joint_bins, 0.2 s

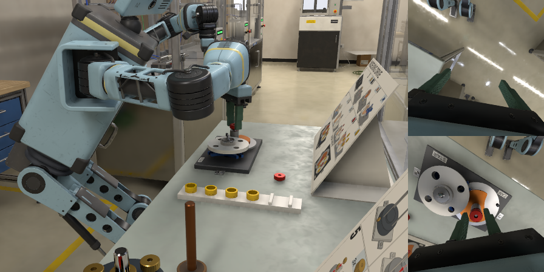R joints 121 48 -78 118 -87 100 -133, 457 -206 83, 0 0 -100, -39 92 0, 35. L joints 150 59 -94 124 -68 99 -114, 406 261 176, 0 1 -100, 0 100 1, 110. Torso joints 309. Base. Camera 310 -1318 422, 5 95 -32, 100 -5 -1

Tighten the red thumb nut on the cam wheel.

126 127 131 127 129 130 71 36 128 128 128 128 128 128 128 255 128 128 128 128
